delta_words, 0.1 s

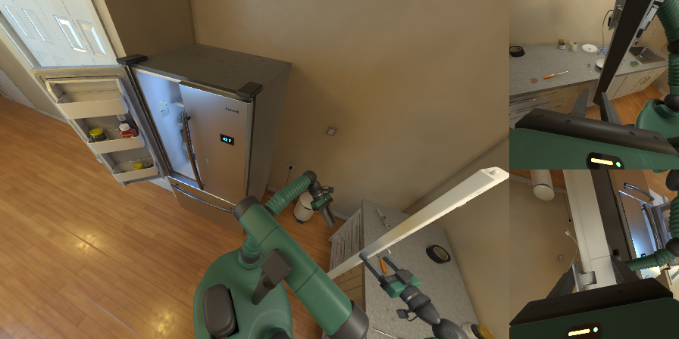R 535 707 226, -23 34 91, -97 0 -24, 72. L 463 794 404, 49 58 -65, -81 1 -59, 26. Base. Camera 2131, 6 72 69, 100 -8 0

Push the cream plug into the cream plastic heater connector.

R up 1 near 1 tipaway 0 close 10 L right 0 B450475499
